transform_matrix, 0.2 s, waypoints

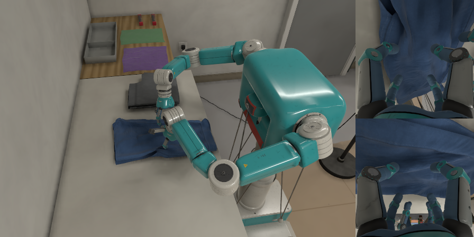R 486 -122 72, 0 34 -94, -70 67 24, 72, tips 0 -43 123, 42 0 124, 0 43 123, -43 0 123. L 473 -8 72, -1 -35 -94, 71 -66 24, 73, tips 0 43 123, 43 0 123, 0 -43 123, -43 0 123. Base. Camera 566 773 946, -11 -72 -69, -99 15 0
right matrix: -0.711 -0.703 -0.002 0.486 -0.662 0.669 0.338 -0.122 -0.236 0.242 -0.941 0.072; gripper: 0.072; thumb: 0.000 -0.043 0.123; index: 0.042 0.000 0.124; middle: 0.000 0.043 0.123; ring: -0.043 0.000 0.123
left matrix: 0.702 0.712 -0.013 0.473 0.665 -0.661 -0.348 -0.008 -0.257 0.236 -0.937 0.072; gripper: 0.073; thumb: 0.000 0.043 0.123; index: 0.043 0.000 0.123; middle: 0.000 -0.043 0.123; ring: -0.043 0.000 0.123
base: 0.000 0.000 0.000

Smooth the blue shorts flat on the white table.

right matrix: -0.712 -0.703 -0.001 0.488 -0.661 0.669 0.338 -0.117 -0.237 0.241 -0.941 0.051; index: 0.043 0.000 0.124
left matrix: 0.702 0.712 -0.010 0.479 0.665 -0.660 -0.348 -0.009 -0.254 0.238 -0.937 0.050
base: 0.000 0.000 -0.001
